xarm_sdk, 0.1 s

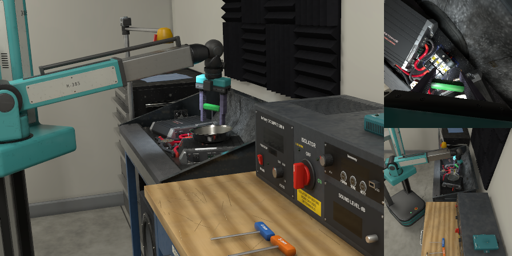R 495 597 915, -9 6 -99, 99 -11 -9, 75. Camera 1457 -1221 1340, -49 84 -22, 87 49 -5
arm.set_servo_cartesian([494.6, 596.6, 915.5, -174.6, -2.8, 83.4])
arm.set_gripper_position(498)

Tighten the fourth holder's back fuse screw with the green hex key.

arm.set_servo_cartesian([495.0, 595.2, 916.3, -174.9, -5.0, 105.2])
arm.set_gripper_position(432)
